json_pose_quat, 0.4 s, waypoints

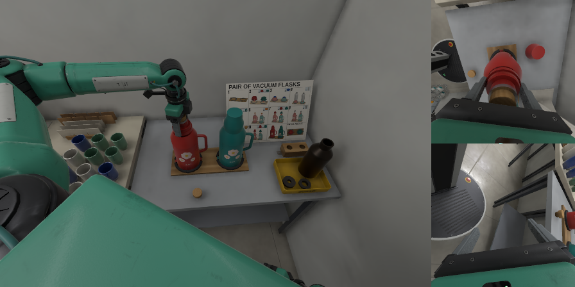R 218 -59 -6, -5 73 -68, 32 65 69, 110. L 506 376 246, -1 1 -100, 97 25 0, 73. Base. Head 27 50. Camera 121 37 735, 57 29 -77, 45 -89 0
{"right": {"position": [0.218, -0.059, -0.006], "rotation": [0.087, -0.141, -0.905, -0.392], "gripper": 0.110}, "left": {"position": [0.506, 0.376, 0.246], "rotation": [0.004, -0.612, -0.791, 0.000], "gripper": 0.073}, "base": [0.000, 0.000, 0.000], "head": [0.470, 0.872]}

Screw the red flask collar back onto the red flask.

{"right": {"rotation": [0.086, -0.140, -0.905, -0.393]}, "left": {"position": [0.505, 0.376, 0.241], "gripper": 0.064}}
